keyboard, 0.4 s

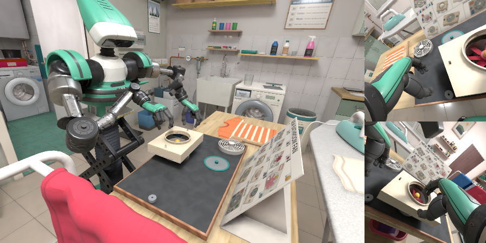R -65 341 770, 33 93 -19, 82 -38 -44, 50, tips 14 14 124, 23 79 125, 6 79 126, -10 40 66, -21 39 59. L 63 381 905, -3 99 -10, -96 0 29, 50, tips 15 -14 124, 24 -79 125, 6 -79 125, -10 -40 66, -22 -39 60. Base. Camera 498, 2 38 93, 100 -5 0

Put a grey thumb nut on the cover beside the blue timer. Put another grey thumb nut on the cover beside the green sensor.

R> d11 r11 s72 i2 q3 j5 x1 L> a43 f39 s13 i4 q2 l1
